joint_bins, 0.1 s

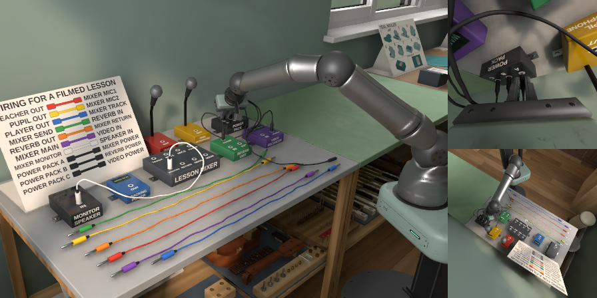R joints 19 50 -41 77 2 31 48, 500 -564 70, 2 -65 -76, 100 2 1, 11. Torso joints 328. Base. Camera 994 938 687, -28 -86 -43, -95 30 3

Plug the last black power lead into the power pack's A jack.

128 129 128 128 128 127 128 0 128 128 128 128
